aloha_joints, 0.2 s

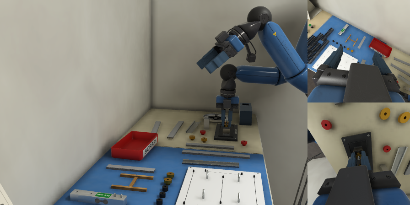R joints -28 11 84 0 -95 -68, 457 -17 63, 0 0 -100, 99 10 0, 18. L joints 26 2 140 0 -93 0, 479 409 362, 68 33 -66, 43 -90 0, 94. Torso joints 830. Base. Camera 268 1574 497, 31 -93 -21, -95 -31 0
[0.450, 0.034, 2.438, 0.000, -1.621, -0.001, 1.00, -0.483, 0.195, 1.465, 0.001, -1.660, -1.189, 0.19, 0.830, 0.000, 0.000, 0.000]

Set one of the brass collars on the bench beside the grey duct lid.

[0.450, 0.034, 2.438, 0.000, -1.621, -0.001, 1.00, -0.484, 0.192, 1.524, 0.001, -1.716, -1.188, 0.00, 0.830, 0.000, 0.000, 0.000]
